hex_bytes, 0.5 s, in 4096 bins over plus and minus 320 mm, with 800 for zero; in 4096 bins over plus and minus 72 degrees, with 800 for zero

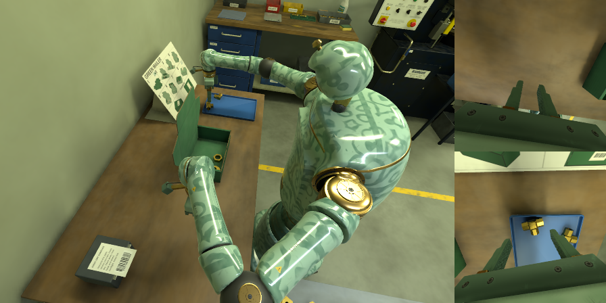R -50 717 1063, 2 100 -1, -5 1 100, 79. L -43 664 340, 0 100 0, 20 0 98, 30. Base. Camera 1609, 5 74 67, 100 -7 0

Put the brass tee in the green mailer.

80E82D86E7FD7FA7E548E800800800800800800BA7800800800
